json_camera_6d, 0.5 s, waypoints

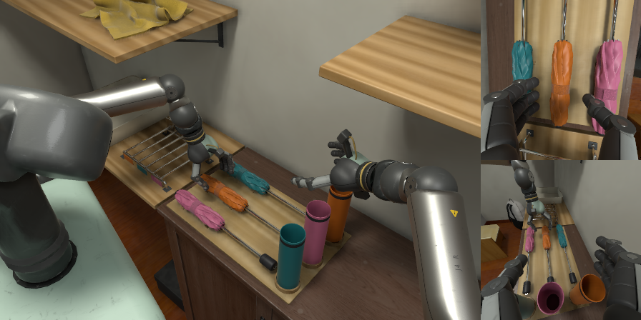R 178 16 893, -48 -11 87, 79 -49 37, 109, tips 0 -64 145, 23 63 146, 0 63 146, -23 63 146. L -75 50 1177, 34 75 57, -69 61 -39, 69, tips 0 45 145, 23 -42 146, 0 -42 146, -23 -42 146. Base. Camera 901, -2 -76 -65
{"right": {"position": [0.178, 0.016, 0.893], "rotation": [-0.389, -0.865, -0.318, 0.789, -0.491, 0.370], "gripper": 0.109, "thumb": [0.000, -0.064, 0.145], "index": [0.023, 0.063, 0.146], "middle": [0.000, 0.063, 0.146], "ring": [-0.023, 0.063, 0.146]}, "left": {"position": [-0.075, 0.050, 1.177], "rotation": [0.644, 0.261, -0.720, -0.688, 0.610, -0.394], "gripper": 0.069, "thumb": [0.000, 0.045, 0.145], "index": [0.023, -0.042, 0.146], "middle": [0.000, -0.042, 0.146], "ring": [-0.023, -0.042, 0.146]}, "base": [0.000, 0.000, 0.000]}

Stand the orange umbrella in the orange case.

{"right": {"position": [0.178, 0.016, 0.893], "rotation": [-0.388, -0.865, -0.318, 0.789, -0.490, 0.370], "gripper": 0.110, "thumb": [0.000, -0.065, 0.145], "index": [0.023, 0.063, 0.146], "middle": [0.000, 0.063, 0.146], "ring": [-0.023, 0.063, 0.146]}, "left": {"position": [-0.050, 0.099, 1.214], "rotation": [0.664, 0.250, -0.705, -0.665, 0.628, -0.404], "gripper": 0.066, "thumb": [0.000, 0.042, 0.145], "index": [0.023, -0.041, 0.146], "middle": [0.000, -0.040, 0.146], "ring": [-0.023, -0.040, 0.146]}, "base": [0.000, 0.000, 0.000]}
